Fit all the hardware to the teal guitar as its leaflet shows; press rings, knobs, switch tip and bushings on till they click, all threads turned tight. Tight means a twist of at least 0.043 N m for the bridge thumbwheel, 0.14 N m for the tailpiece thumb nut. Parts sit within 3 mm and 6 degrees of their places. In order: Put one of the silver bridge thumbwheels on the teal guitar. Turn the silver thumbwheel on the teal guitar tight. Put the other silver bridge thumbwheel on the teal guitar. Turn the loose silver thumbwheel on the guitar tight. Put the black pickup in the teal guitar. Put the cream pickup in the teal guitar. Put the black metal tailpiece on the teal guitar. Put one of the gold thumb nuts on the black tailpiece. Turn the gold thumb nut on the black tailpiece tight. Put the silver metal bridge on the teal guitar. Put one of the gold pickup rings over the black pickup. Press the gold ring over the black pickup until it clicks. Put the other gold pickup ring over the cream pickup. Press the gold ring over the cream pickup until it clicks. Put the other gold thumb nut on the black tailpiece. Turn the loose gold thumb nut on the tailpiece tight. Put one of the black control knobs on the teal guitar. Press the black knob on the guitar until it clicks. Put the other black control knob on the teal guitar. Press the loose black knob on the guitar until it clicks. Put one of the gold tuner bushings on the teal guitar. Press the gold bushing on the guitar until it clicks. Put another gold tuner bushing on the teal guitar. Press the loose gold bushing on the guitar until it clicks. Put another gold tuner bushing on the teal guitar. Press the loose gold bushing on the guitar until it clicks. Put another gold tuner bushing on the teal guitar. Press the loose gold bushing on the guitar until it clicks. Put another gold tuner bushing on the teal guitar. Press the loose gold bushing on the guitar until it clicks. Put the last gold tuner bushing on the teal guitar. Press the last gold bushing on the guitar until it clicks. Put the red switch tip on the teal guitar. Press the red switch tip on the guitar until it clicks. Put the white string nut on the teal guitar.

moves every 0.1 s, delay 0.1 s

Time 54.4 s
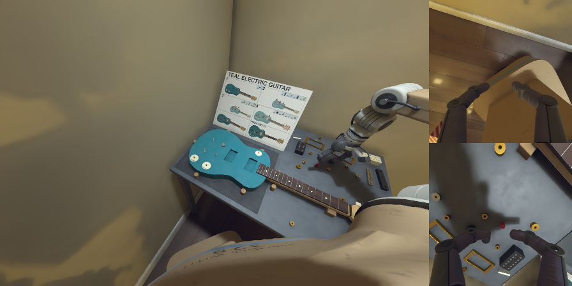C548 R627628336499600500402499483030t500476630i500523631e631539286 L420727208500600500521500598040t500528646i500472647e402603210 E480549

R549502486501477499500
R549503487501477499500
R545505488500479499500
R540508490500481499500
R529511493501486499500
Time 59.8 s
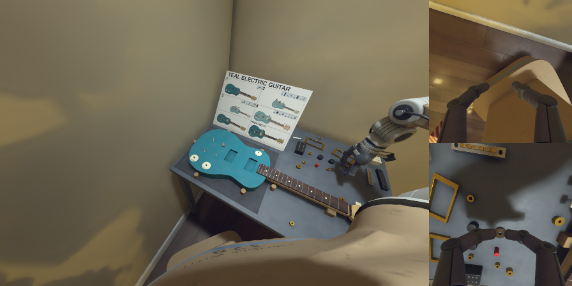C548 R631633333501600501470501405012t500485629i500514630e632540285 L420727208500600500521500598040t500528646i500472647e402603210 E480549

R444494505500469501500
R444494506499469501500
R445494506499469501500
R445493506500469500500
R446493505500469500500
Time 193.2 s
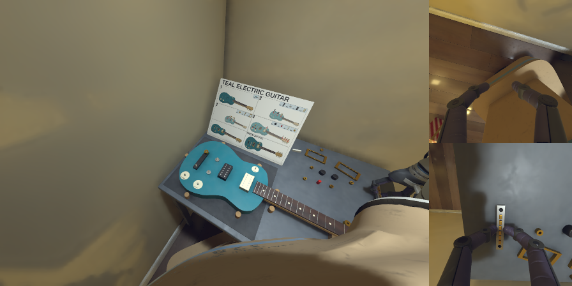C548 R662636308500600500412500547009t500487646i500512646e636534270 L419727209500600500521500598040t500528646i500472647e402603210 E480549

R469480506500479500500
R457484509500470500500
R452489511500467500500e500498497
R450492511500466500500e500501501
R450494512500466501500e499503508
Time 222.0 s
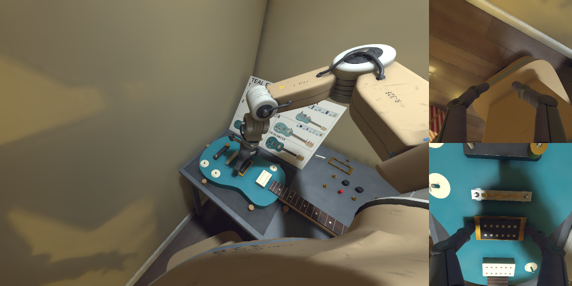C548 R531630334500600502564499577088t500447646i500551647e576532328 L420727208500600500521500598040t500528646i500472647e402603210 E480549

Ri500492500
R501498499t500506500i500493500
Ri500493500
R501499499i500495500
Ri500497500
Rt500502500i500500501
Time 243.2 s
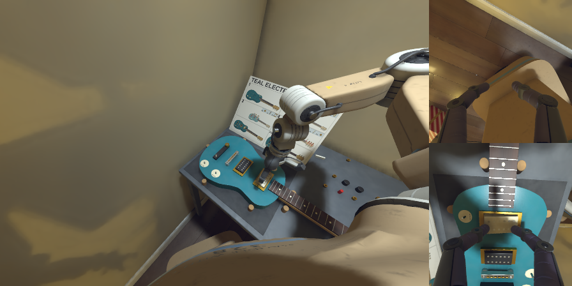C548 R549624319500600498437498423034t500474645i500524646e597532322 L420727208500600500521500598040t500528646i500472647e402603210 E480549

R501502499t500504500
R500503499
Rt500503500i500497500
Rt500498501i500504501
R500499499
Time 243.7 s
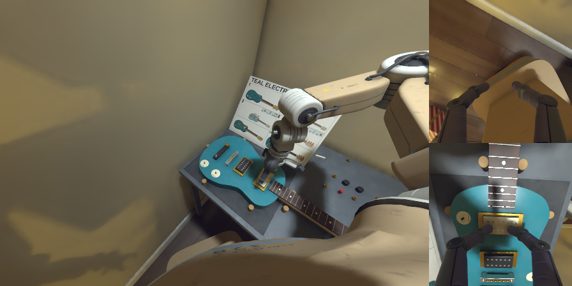C548 R549625319500600498437498423025t500479645i500520645e597533322 L420727208500600500521500598040t500528646i500472647e402603210 E480549

hold
hold
R500500499
R500502499
R500503499
R500502499
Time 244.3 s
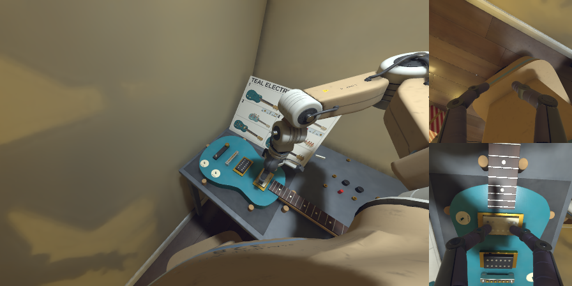C548 R549626319500600498437498423031t500476646i500524646e597533322 L420727208500600500521500598040t500528646i500472647e402603210 E480549

hold
Rt500499501
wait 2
R500498499
R500495499t500498501
R501489499
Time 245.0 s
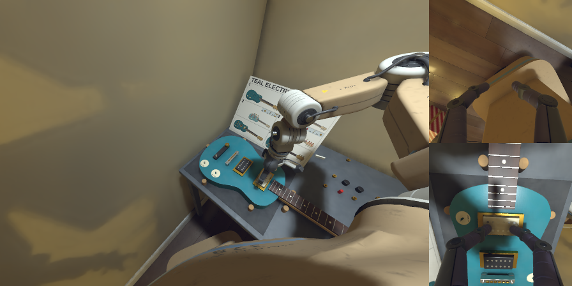C548 R549625319500600498437499423032t500475646i500524646e597533322 L420727208500600500521500598040t500528646i500472647e402603210 E480549

R502484498t500500499
R509482495499503501500t500501500e512489492
R518484492497506501500e521485487
R531491486495509501500e534492478
R542498482493513501500e545505468
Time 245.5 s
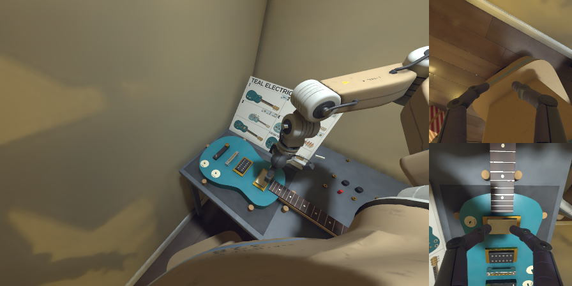C548 R557619316498600495431495428032t500476646i500524646e607528316 L420727208500600500521500598040t500528646i500472647e403603210 E480549

R547503480492515501500e548513461
R546505479492516501500
R545506478491517500500
R543506479491517500500
R533504483493514499500
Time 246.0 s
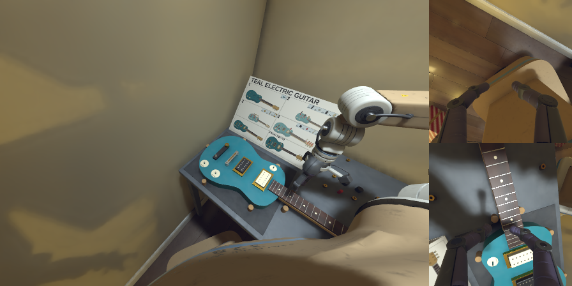C548 R581622305491598481413483454032t500476646i500524646e629537292 L420727208500600500521500598040t500528646i500472647e402603210 E480549

R521502488495510499500
R515501491495508499500
R515501492496507499500e505499489 Le500499500
R516501491496507499500
R523502487495510498500
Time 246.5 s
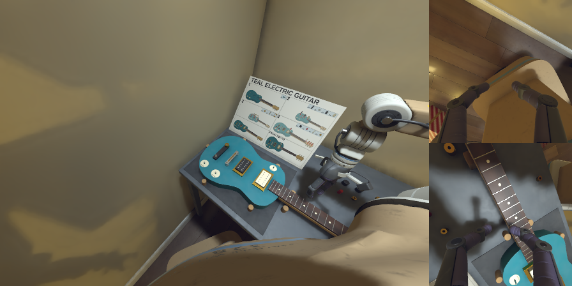C548 R591623300489596473407481470032t500476646i500524646e633539283 L420727208500600500521500598040t500528646i500472647e402603210 E480549

R534503483492516497500
R541503478489519496500
R544503477489520495500
R545504476489520494500e503487490 Le500500501
R544505476489519494500e499487497
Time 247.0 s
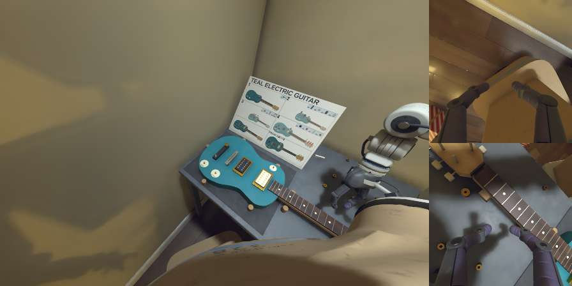C548 R612626289484591461401485507032t500476646i500524646e636535274 L420727209500600500521500598040t500528646i500472647e402603210 E480549

R542505476489517493500e499489502
R537507477490515493500e499493505
R529509478492512494500e498496507
R518512482495508495500e498499507
R509510487497504497500e499500505
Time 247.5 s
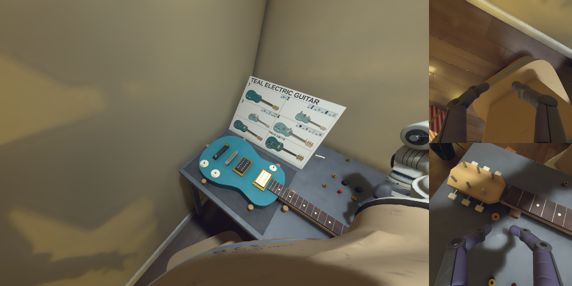C548 R630631278481585451406498533032t500476646i500524646e635532276 L419727209500600500521500598040t500528646i500472647e402603210 E480549

R503504493
hold
hold
R499499499
R499500499
R497506495
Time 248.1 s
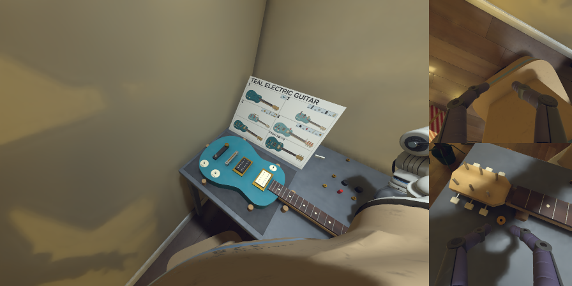C548 R631632276482585450406500534032t500476646i500524646e635532277 L420727209500600500521500598040t500528646i500472647e402603210 E480549

R494513490501500499500
R494516488
R496514490
R497510492
R498506494
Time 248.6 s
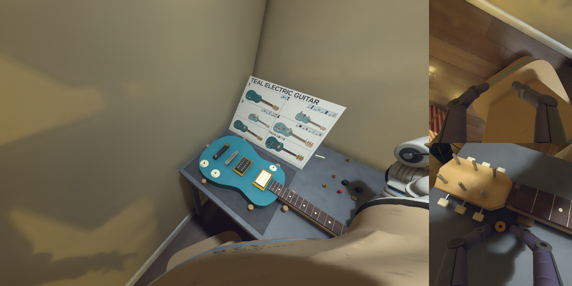C548 R628640272482585451406500534032t500476646i500524646e634534278 L420727209500600500521500598040t500528646i500472647e402603210 E480549

R499502497
R499500499
Rt500505500i500496501
hold
Rt500506500i500496500
Rt500506500i500494500
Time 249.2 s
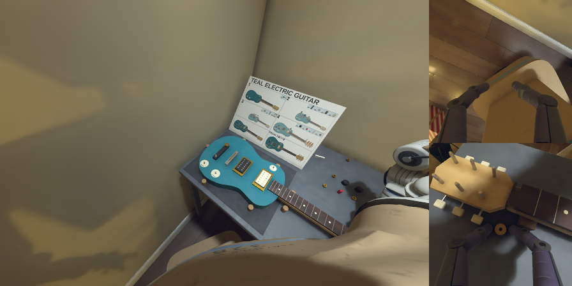C548 R628641271482585451406500534026t500479646i500522647e635534278 L420727209500600500521500598040t500528646i500472647e402603210 E480549

Rt500506500
Rt500506500i500495500
Rt500506500i500494500
Rt500502499i500498499
Rt500506497i500491497
Rt500511495i500485494
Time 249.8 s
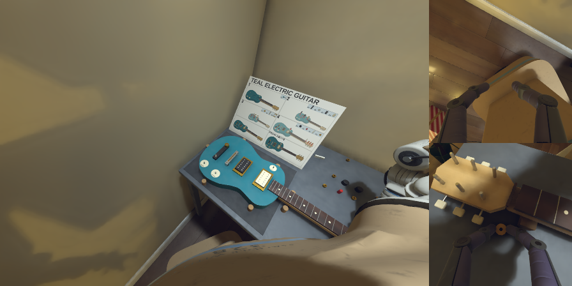C548 R629641271483585450406501534017t500484647i500517647e635534278 L420727209500600500521500598040t500528646i500472647e402603211 E480549

Rt500515494i500480492
Ri500481492
hold
hold
R500498501
R500495503
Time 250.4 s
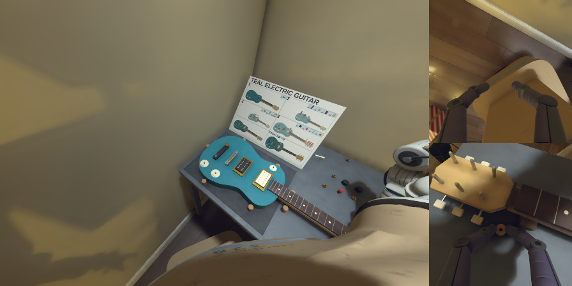C548 R629641271482585451406500534014t500485646i500516646e635534278 L420727209500600500521500598040t500528646i500472647e402603211 E480549

R501491504t500511495i500484493
R500487506t500507497i500489496
R495483512503496502500t500506498i500491497
R487482519506490505500
R475483525510481507500i500491497
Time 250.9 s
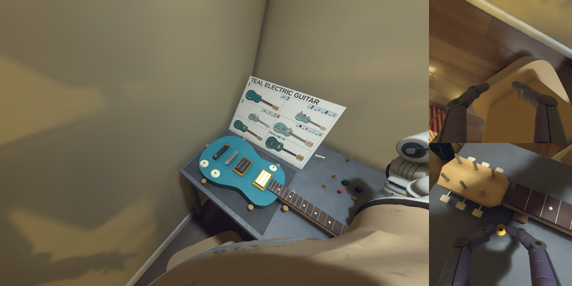C548 R626634277483587453404496527015t500485646i500516647e635531276 L419727209500600500521500598040t500528646i500472647e402603210 E480549

R464484530513474509500
R457486532515470509500
R456488531515469509500t500508497i500489496
R455490529515468508500t500510496i500487495
R454491529515466507500t500511496i500485494
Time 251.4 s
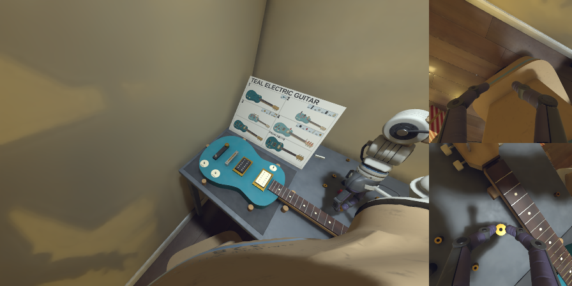C548 R605628294490595470407481470015t500485646i500516647e634531278 L420727209500600500521500598040t500528646i500472647e402603210 E480549

R453491528514466505500t500512495i500484493
R454491527514466504500t500513494i500482492
R463493520511472503500t500512495i500483493
R471495514508479501500t500510496i500486494
R475495512506482500500t500508497i500487495e487509523 Le500500499
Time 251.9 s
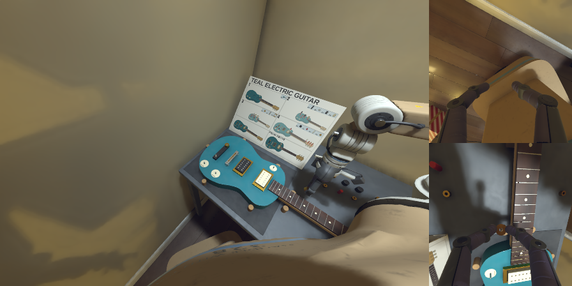C548 R584625307496599488439488422014t500486646i500516646e629541291 L420727209500600500521500598040t500528646i500472647e402603210 E480549

R474495512506481500500t500506498i500491497e485503526
R466494517509475499500e475497537
R458493520510469498500e464492546
R453492523511466497500e452485550
R450492523511465495500e442478550
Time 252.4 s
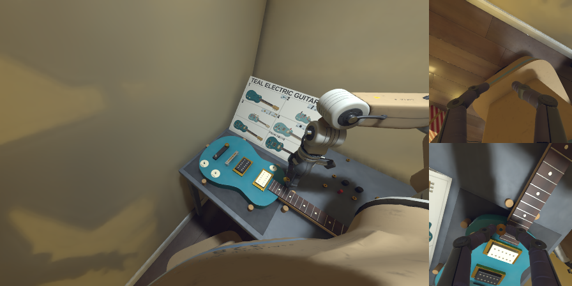C548 R565622318501600503484503401015t500485646i500516647e613538311 L420727208500600500521500598040t500528646i500472647e402603210 E480549

R449492522511465493500t500508497i500489496e430474544
R451493520510467492500t500509497i500487495e427471534
R449493520510467491500t500510496i500485494e421469524
R448493521509468490500t500512495i500483493e419469513
R449494520508469488500t500513495i500481492e420475503
